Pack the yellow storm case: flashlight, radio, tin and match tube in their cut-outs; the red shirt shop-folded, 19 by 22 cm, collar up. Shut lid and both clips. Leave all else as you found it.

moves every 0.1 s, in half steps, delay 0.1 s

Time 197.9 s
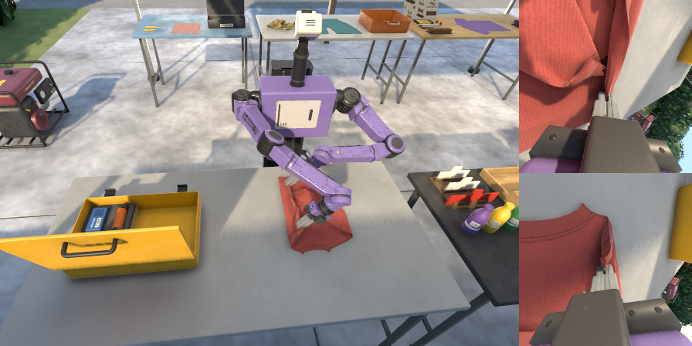C544 R547741421438578494422438492004e517676473 L540743482437578493423437492004e656701504

hold
hold
hold
R498498500500500500510 L498498500500500500505
R496496500500500500512 L496496500500500500512
R492494500 L494494500
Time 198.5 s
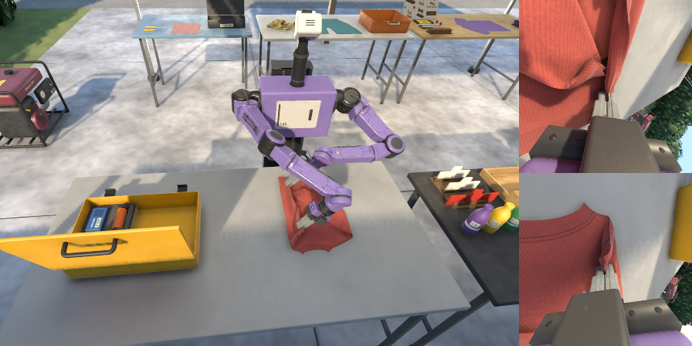C544 R548742421438578494422438492005e517677473 L540744482436577493424436492004e657701504

R492494500500500500508e488500494 L492494500500500500508
R492494500 L492494500
R494494500 L492494500
hold
R498496500 L498496500
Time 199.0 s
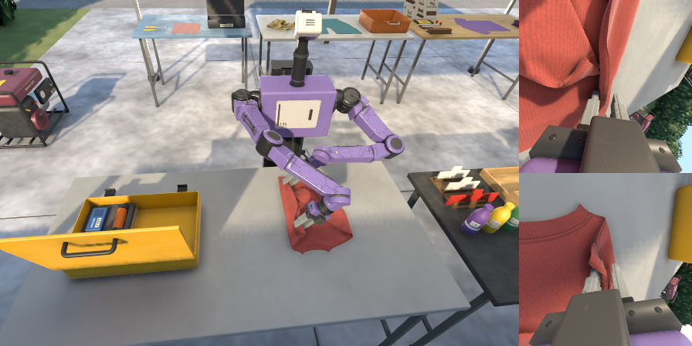C544 R546741421438578494422438492024e515676472 L538743482436577493424436492024e655701503

R504488500 L506488500
R512478502 L514478501
R522464503 L524464503
R528454503 L530454505
R532448505 L532448505e528470513
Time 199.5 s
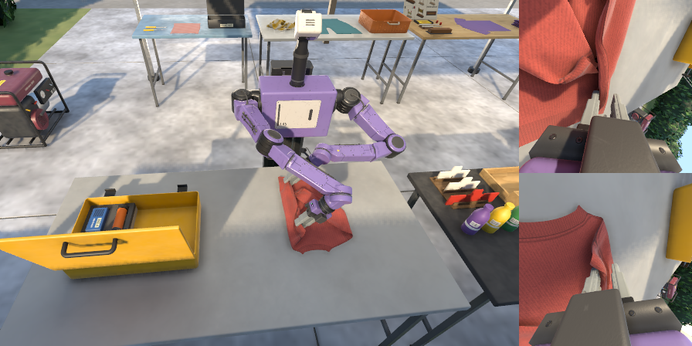C544 R548738421438578494422438492024e516674472 L540739482436577493424436492024e657699503

R530448507500500498503 L534448505500500496503e524466509
R524448513500500488500 L532454507501500486500e512466494
R511450520503500480500 L528458509503500478500
R505450524503500472500e425448469 L526462513503500472500
R501450528503500470503e417452473 L524464513503500470500
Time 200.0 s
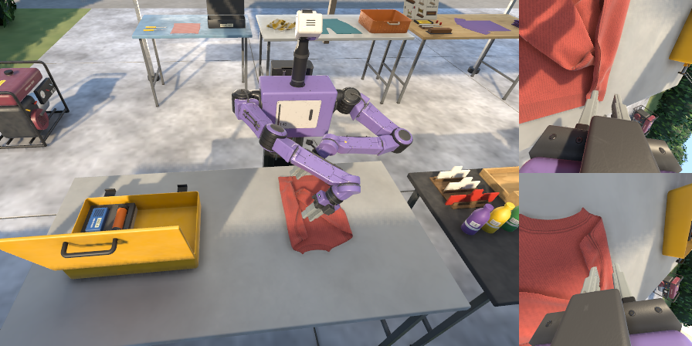C544 R554727423442581494419442492027e517668473 L547729483441580493420440491027e661691504

R503450530503502468500e423458477 L525464515503502468500
R505450530503502470500e429466483 L528464513505500468504
R505448530505500470500 L528462513505500468500
R503448528505500470504 L528462513503500468500
R503448528505500470500 L528462513503500468500
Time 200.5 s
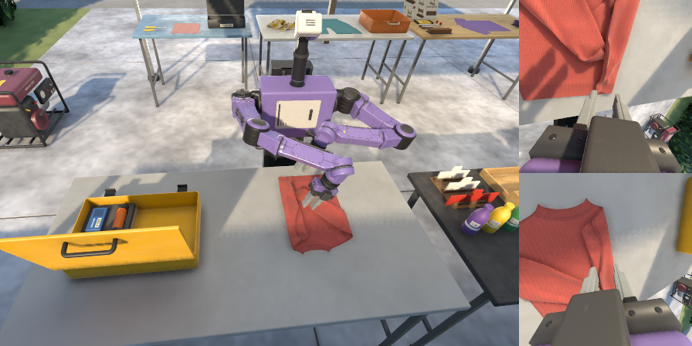C544 R554718428459591495409459491030e500659468 L552722486458591496410458490031e658680496

R503448528503500470500 L528460513503500468504
R505448530503500470500 L528460513503500470500e475436479
R505448530503500470503 L528460513503500470500e469438481
R505448528505500470500 L528460513503500468500
R505448528505500470500e446494502 L528460513505500468503
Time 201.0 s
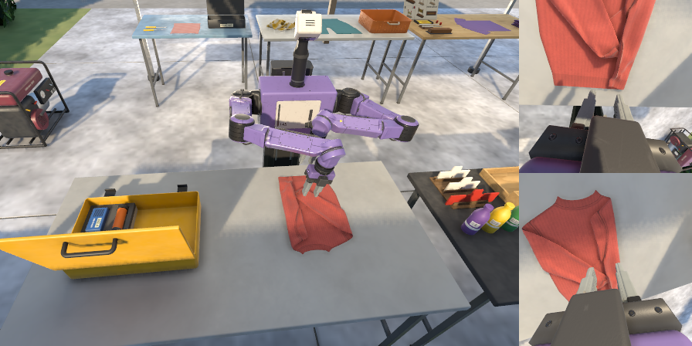C544 R555706435482598497402482490037e487654468 L558713489481598498402481489035e652666491

R503456524505500474500e454500502 L524466511505500472500
R503464520503500480500e464502503 L518474511503500478500
R504478512502500488500e480504501 L512484506
Re490500502
hold
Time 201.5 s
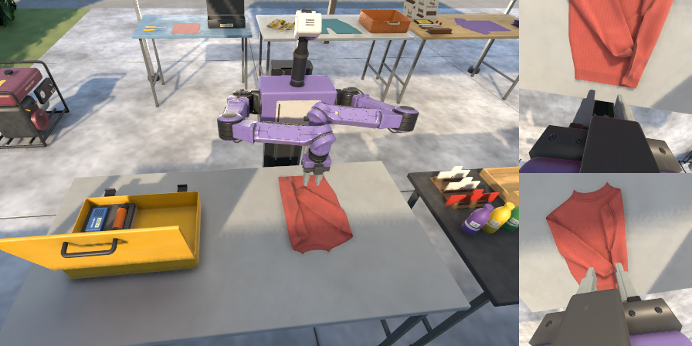C544 R556697440500600500401499490037e478653468 L563706491500600500401500489038e647654489

R500500500
hold
hold
R488506510 L516500497
R475512519 L536502493
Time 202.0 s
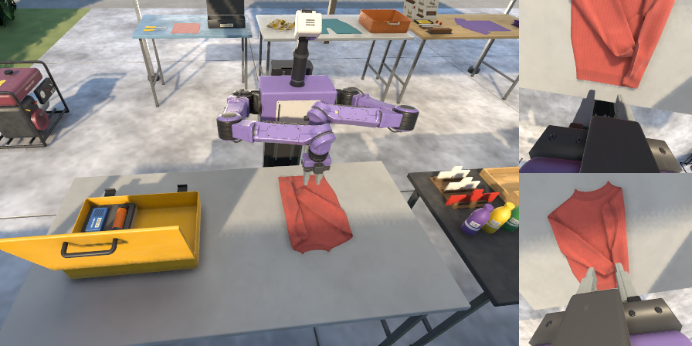C544 R556696440500600500401500490037e478653468 L563706491500600500401500489038e647653489

R459522533 L562504488e561520540
R446528544 L579504485e574526555
R440532550 L591504483e578528567
R440532554 L595504481e579526577
R462530561e452516512 L595506481e573526581
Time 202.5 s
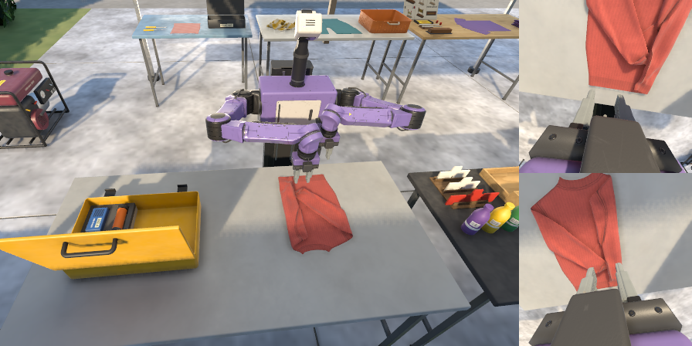C544 R546701448500600500401500489037e467655470 L578707488500600500401500489038e659657498

R487528572e476512507 L595506481e565526582
R509528578e496506500 L597506481e557526586
R519528581e506500498 L595506479
R521528581e514504495 L585506471
R521528583 L572508457
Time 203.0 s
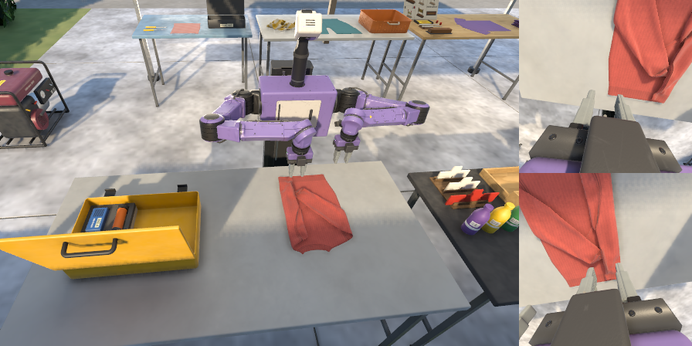C544 R545708463500600500401500490037e461657471 L598708484499600500401499489038e673663516

R519528581 L552510436
R521530579 L537512421
R536528563500500502500e544500488 L527512411
R554524548e565506482 L523514407
R569522532500500504500e585502483 L523514407
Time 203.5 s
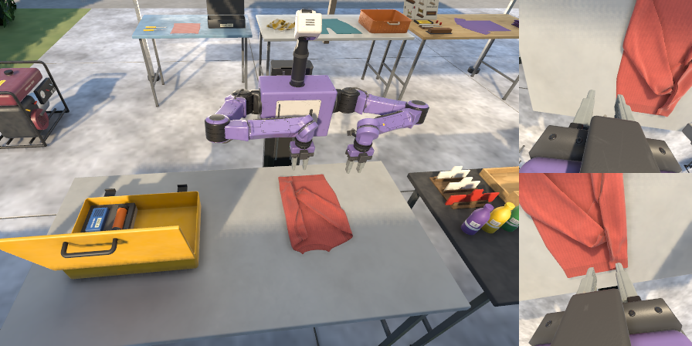C544 R550714479499600500401499490037e466657470 L607710469500600500401500489038e675665519

R579522523500500504500e593502485 L523514407500500500500
R581522521500500504500e596500491 L519514407
R581522521500500504500e596504495 L511514408
R581522521500500504500e592508499 L487516413498500504500
R581522519500500504500e596510505 L463518421498500506500
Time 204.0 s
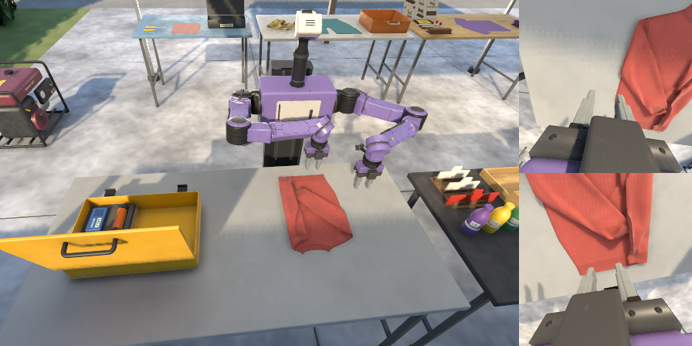C544 R565718483496600500401496490037e485657467 L612713452500600501401500489038e670667510

R583520519e594508511 L445520424498500510500
R579520519500500502500e590510515 L439520428498500510500
R569518516500500502500e577510517 L444518436496500510500
R556514514498500502500e560514514 L454514450
R534508509e536510509 L469510469
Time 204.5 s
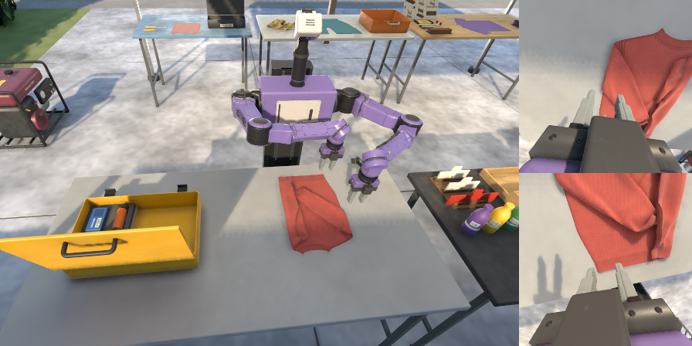C544 R583723488492600500401492490037e505659469 L602717435494600500401494489038e661670498

Re516504505 L483504485498500502500
R504500500
hold
hold
R500500500
R500506500 L498506498
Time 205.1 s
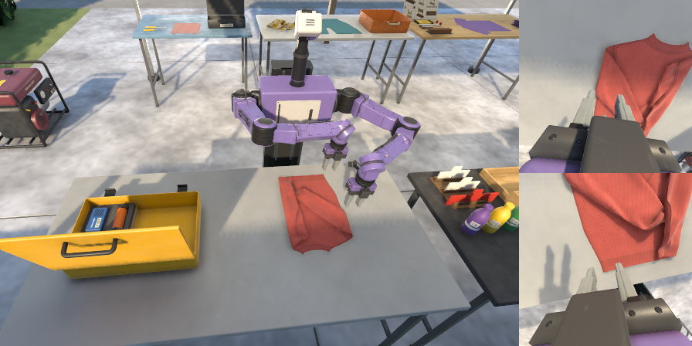C544 R586723488492600499401492490037e509660470 L599718432493600499401493490038e658671495

R502514500 L498516496
R504528498 L498532492
R506540494 L498548488e492530496
R506550494e510532500 L499558486
R506554492e510540500 L499564486
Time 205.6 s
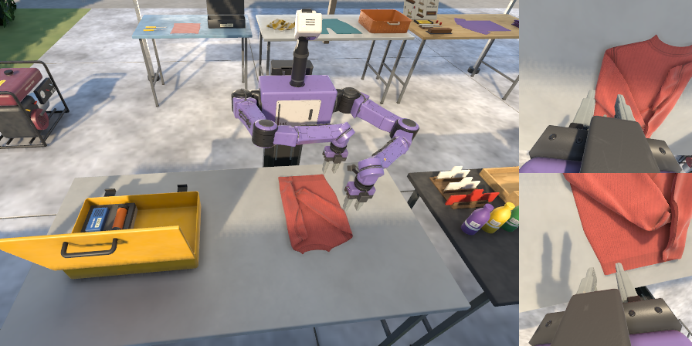C544 R587727488492600499401492490037e510662470 L599723431493600500401493490038e657673495

R506554494 L501564486
R506552494500500500500 L499562486
R506554494 L498564488
R506554494e506536502 L498564490e494516500
R502550496e504536502 L500560492e492528500
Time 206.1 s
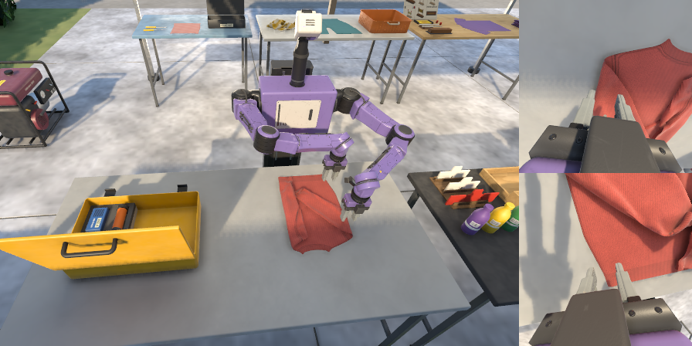C544 R589740487492600499401492490037e512669471 L598738428493600500401493490038e655680494

R502542500 L500550496
R500530500 L500536500
L500518500
hold
hold
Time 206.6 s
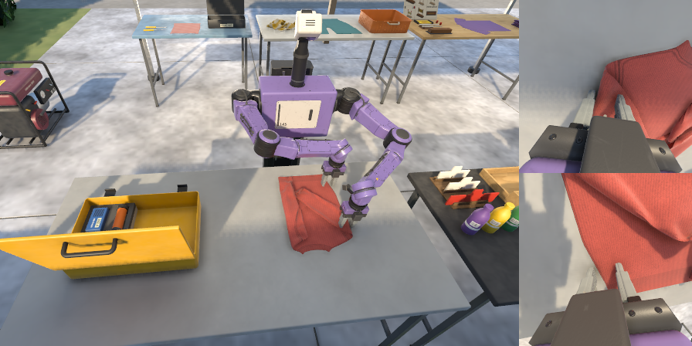C544 R589747486492600499401492490037e513674471 L599746427493600500401493490038e653684494

hold
R500500500 L500500500
R500504500 L500502500
R500506500 L500506500
R498506502 L498508500
R498506500 L498508500
R498506500 L498508500
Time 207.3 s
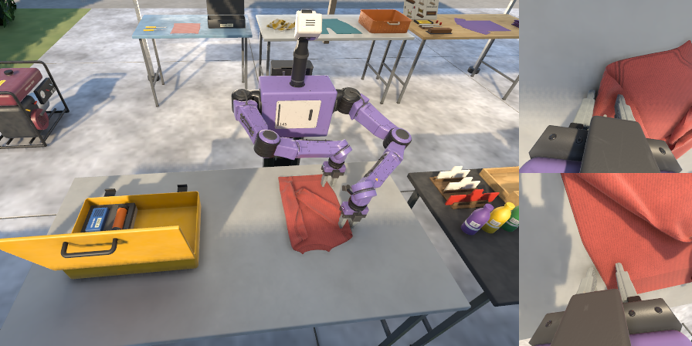C544 R589748486492600499401492490037e513675471 L598747427493600499401493490038e653685494

R500508500 L500508502
hold
R498508500500500500497 L500506500500500500495
R496506500 L498506500
R494506500500500502493 L496506500502500500493
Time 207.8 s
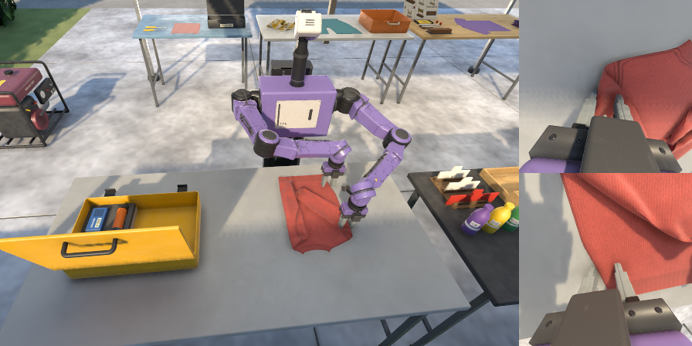C544 R589748486493600499401493490034e513675471 L598748427492600499401492490033e653685494

R492506500 L496506500
R490506498500500502495 L496506500502500500496
L494506500
R490506498500500502495 L494506500500500498495
R490506498 L494506500
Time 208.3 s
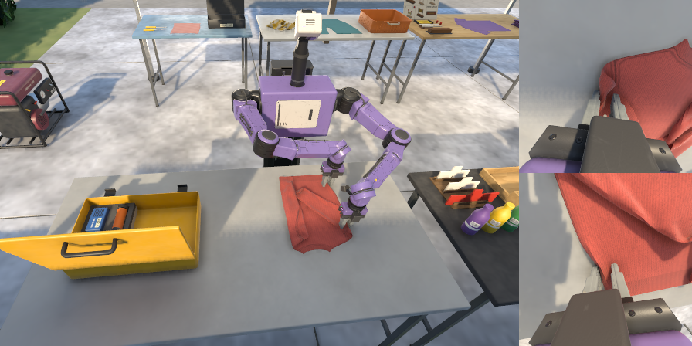C544 R588748486493600499401493490018e512675471 L597748427492600499401492489018e653685493

R492504498500500502496 L496506500500500498495
R492506498 L494508500
R492506498500500500495 L496506498500500500496
R492504498 L494506498
R492506498500500500497 L496506498502500500497
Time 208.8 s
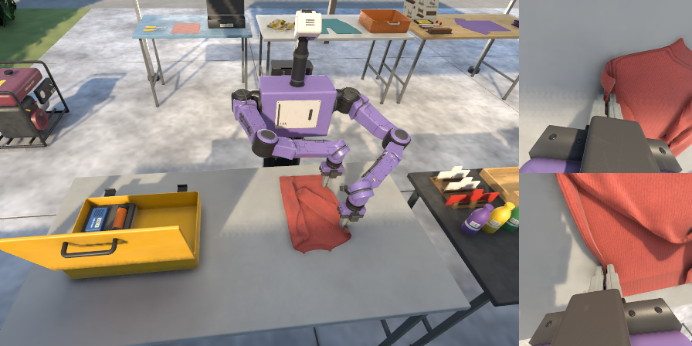C544 R587748486492600499401492490008e511674470 L596747427492600499401492489009e652685493

L494508500
R494506498 L494508500
R492504498 L494506500
L494506498
R494506498500500500490
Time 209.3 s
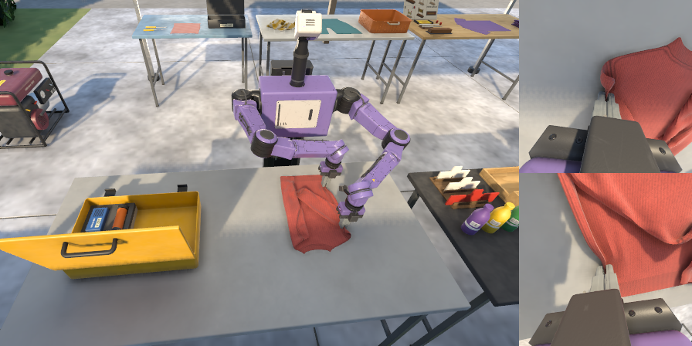C544 R585748486492600499401492490004e510674470 L595747427492600500401492489004e651685492

hold
L500508500
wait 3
R496498498502500498500 L498498500500500498500
R494490498502498496500 L494488498500500496500
R492482498502498494500 L492480498500500494500
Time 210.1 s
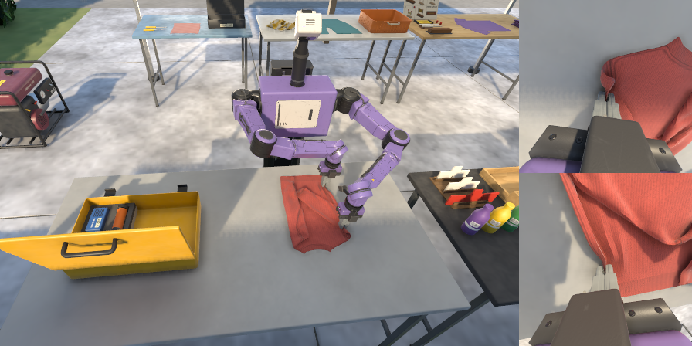C544 R585748486493600499401493490004e509674470 L595747427492600499401492489004e651684492

R490478500502498492500 L490474498500500492500
R490476502500500492500 L488470498500500492500
R490478502500500490500 L488472498500500490500
R490478502500500490500 L486474498500500490500
R488480500502500488500e464504493 L486476498500500488500
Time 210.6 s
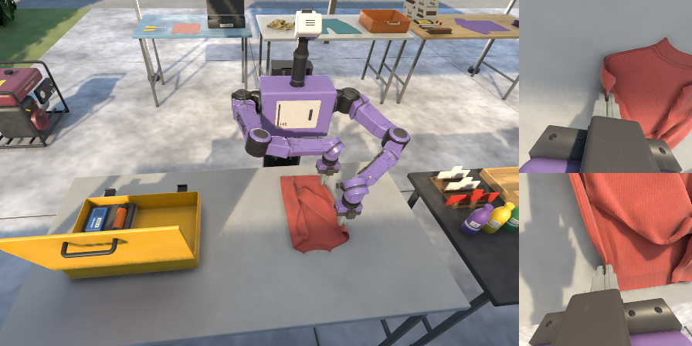C544 R583743486499600500401499489004e504672468 L593742426498600500401498489004e649681489

R486480499502500488500 L482476497501500486500e473486481
R484482499502500486500 L482478497502500486500
R484484499503500484500 L480482497503500484500
R484482499503502484500 L480480495503500484500
R482484499503500482500 L478482495501500482500
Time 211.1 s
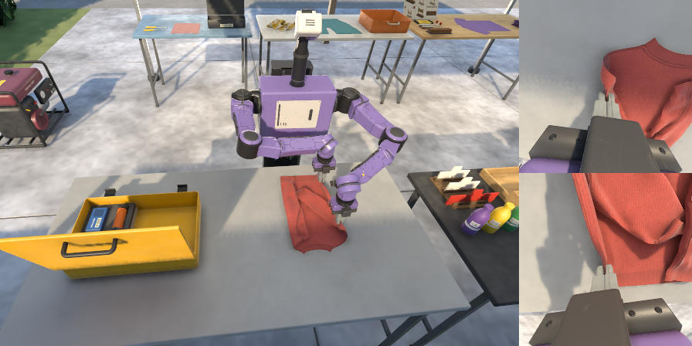C544 R580739486509600501401509489004e495673466 L589737425508600501401508489004e643677485

R482484501503500482500 L476484497501500482500
R480486499503500482500 L474486497503500482500
R480488499503500482500 L474486497503500482500
R480490497501500480500 L474488497503500482500
R478492499501500478500 L474490497501500480500e447490482
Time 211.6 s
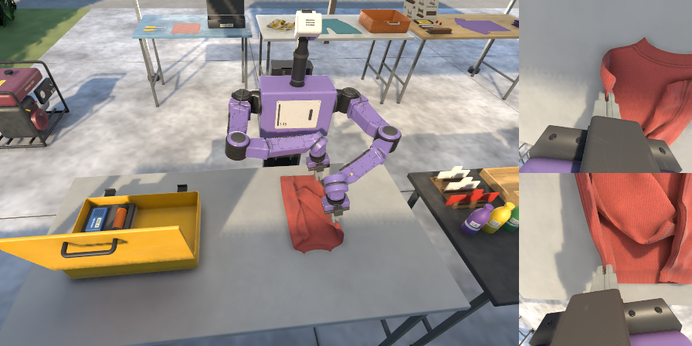C544 R576736486521598503403522489004e484674466 L584734425521598503403521490004e634673481

R478496499503500478500 L472494497501500480500
R476500497503500478500 L472498497501500478500
R478504497505500476500 L472502497503500478500
R478508497503500476500e427544525 L472504497503502476500
R480512499503500474500 L474510497503502476500
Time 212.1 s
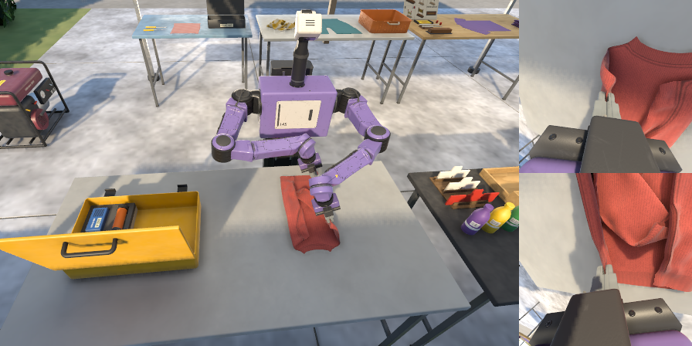C544 R572736485535593504407536490004e470679468 L579733424534594504407534490004e622671477

R484516499503500474500 L476514497501502474500
R490518500503500474500 L482518499501500474500
R496520500503500474500 L488520500501500474500
R504520500503500476500 L498524500503500472500e436528504
R508520502503500478500 L502524500503500474500
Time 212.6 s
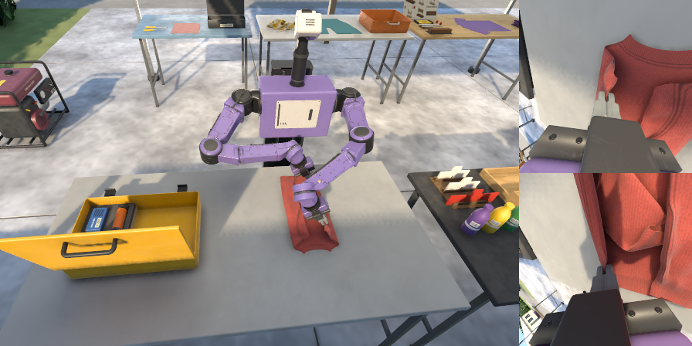C544 R569739485554584506416554491003e457688475 L574737424553585505416553491004e607671476

R508514500503500484500 L504518502503500480500
L504508500500500490500
L502502500
hold
hold
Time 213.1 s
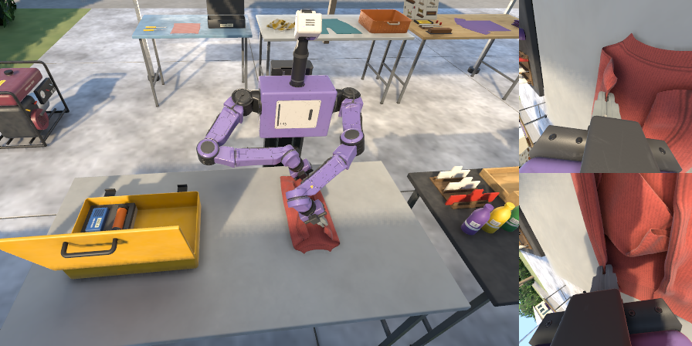C544 R570741485561579507421561491003e453693478 L575739424561579507422562492004e599675477

hold
R498502502500500498500 L496504500
R498506502 L494506500500500498500
R498510502500500496500 L492508500
R498510500500500496500 L490508500
R498510500500500494500 L490508500500500498500
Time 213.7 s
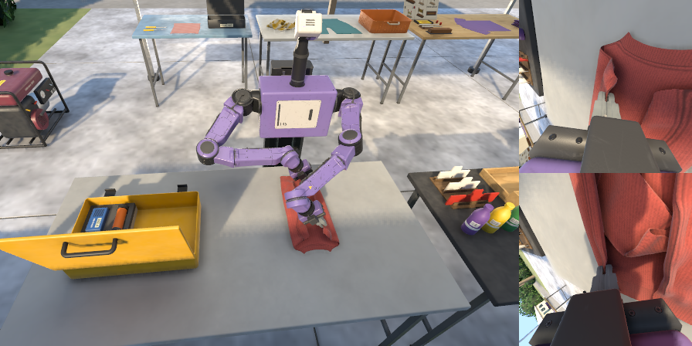C544 R570742485562578507422562491003e452694479 L574740424562578507422562492004e597676477

R498508500 L490508500
R498506500
hold
hold
R502500500 L500500500
hold
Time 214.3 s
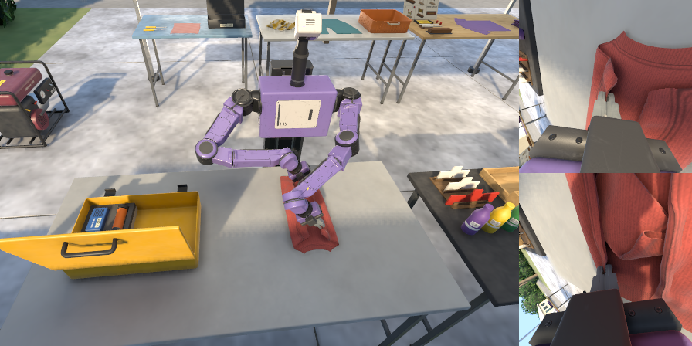C544 R569744485563577508424564492003e451695480 L572742423562578507422563492004e595677478

hold
hold
R502498500500500500510 L502498500500500500505
R504496502500500500512 L504496500500500500512
R506494502 L508494500
R508494500500500500508 L508494500500500498508
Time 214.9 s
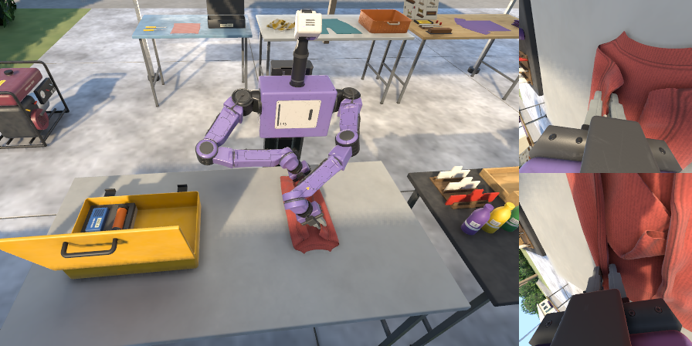C544 R570744485563577508424564492015e451695480 L572741423562578507422563492016e595677478

R508494500 L508494500
R508494500 L506494500
hold
R502496500 L502496502
R494490500 L496490502
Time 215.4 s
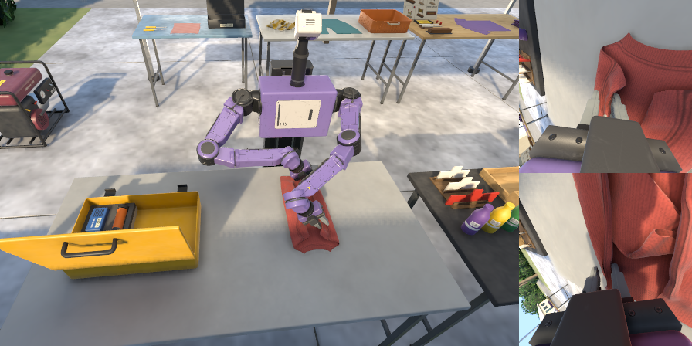C544 R571742485563577508424564492023e453694479 L574740423563577507423563492024e596676478

R486480499e484494505 L488478500
R476464499e476486509 L478464497
R470454499 L470454497
R466448497 L468448497500500502500
R464450497500500504503 L470448501500500504503
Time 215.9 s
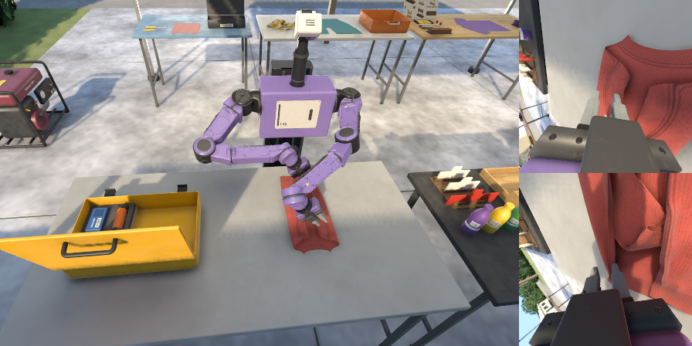C544 R567736485564577507424564492023e449692480 L570734423563578507423563492024e594674478

R460454501498500512500e482472505 L484448509500500512500e526464495
R458458502497500522504e490450492 L495450520497500520500e565456486
R456462504497500528500e499442486 L505450526497500528500e595452487
R456462504497500532500e505432482 L509450530497500530500e596456493
R454462504497500532500 L509450530497500532500
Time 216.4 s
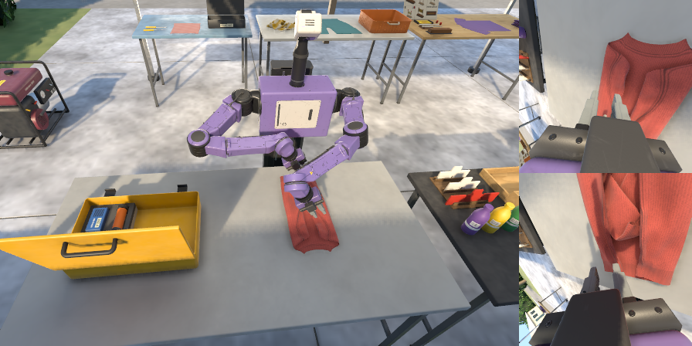C544 R558727485554584506417554491027e445683480 L567724426553585505416553491027e600666477

R452462506497500532504 L507450530497498530504
R452464506497500532500 L507450530497498530500
R454464506497500532500 L507450530499500530500
R454462504497500532500 L507448530499500530500e576484515
R454462504497500532504 L507450530499500530504
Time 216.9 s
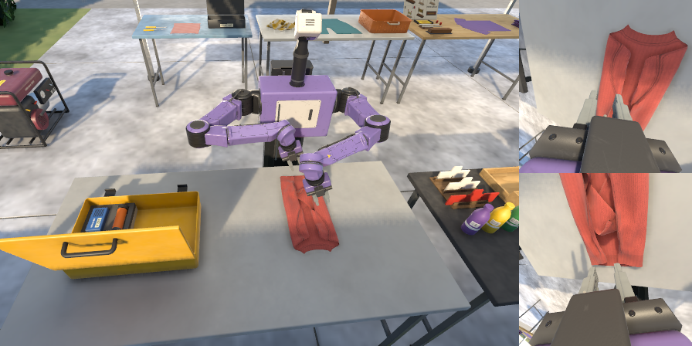C544 R548719486534594504407534490031e446670478 L569713432533594503406533490031e618658478

R452460504497500532500e512442498 L507450528497500530500
R452460504497500532500e514442501 L507448528497500530500
R452460504497500532500e514442502 L507448528497500530500
R454462504497500532500e514440504 L505448528499500530503
R460466505497500528500e514448504 L505456526499500526500
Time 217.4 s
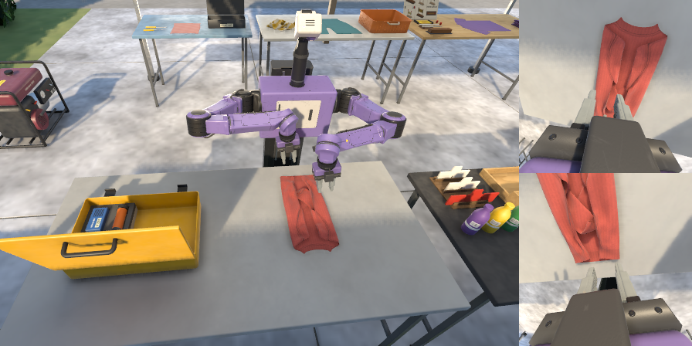C544 R538711487512599501401512489035e448657478 L570702438512599500401512490038e633656482

R468472503499500522503 L503466520499500520500
R480482501499500514500 L504478512500500512500
R488492500500500508500
hold
hold
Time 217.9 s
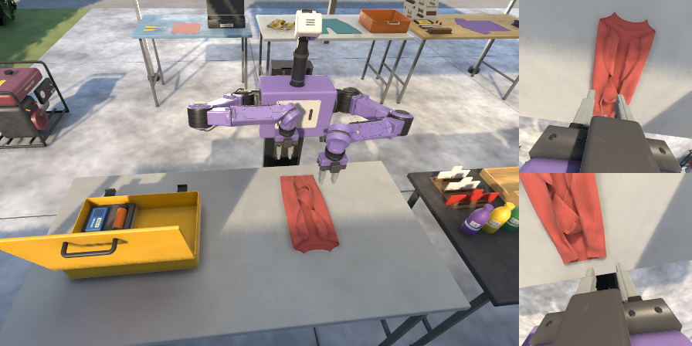C544 R533706488500600500401500489038e449649479 L571696442500600500401500490038e641656485

hold
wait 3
R499500486500492500500 L506504494500506500500
R497502468500484500500 L514508489500514500500
R496502446500474500500 L525512481500526500500
R494504432500468500500e492532496 L531514475500534500500e510530500
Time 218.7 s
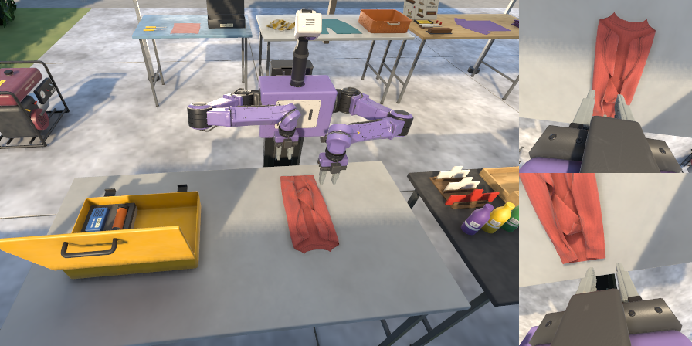C544 R533706486500600500401500485038e449650479 L572697441500600500400500493038e641657485

R493504422500462500500e494538494 L535516471500538500500e510534500
R493504420500460500500e496538494 L537516469500540500500e510536498
R491504418500458500500e498532494 L537516469500540500500
R493504418500458500500e502530492 L537518471500542500500
R491504420498460500500e504530492 L537516469500540500500
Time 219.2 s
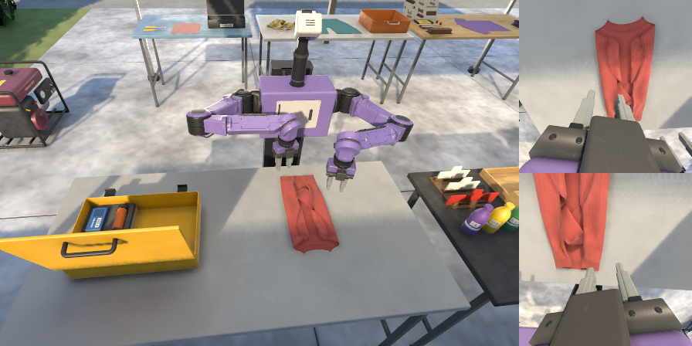C544 R532707472500600501407500463038e448657478 L578699436500600500401500517038e644663485

R493504420498460500500e510526490 L537516469500540500500
R493504420498460500500e510528490 L537516469500540500500
R493504418500458500500 L537518471500542498500
R493504420500460500500 L537516471500540500500
R493506420498460500500 L535518471500540500500
